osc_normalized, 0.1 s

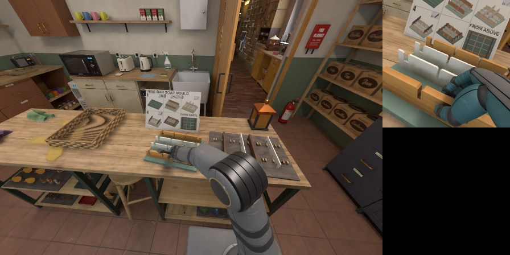R 478 327 64, 3 49 -87, 99 -15 -5, 8, tips 13 30 103, 19 50 103, 3 51 101. Base. Head 5 39. Camera 25 166 646, 78 6 -63, 8 -100 0

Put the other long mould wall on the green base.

[0.000, -0.004, -0.013, 0.015, -0.006, -0.001, 1.00, 0.000, 0.000, 0.000, 0.000, 0.000, 0.000, 0.000, 0.000, 0.000, 0.000, 0.000, 0.000, 0.000, 0.000]
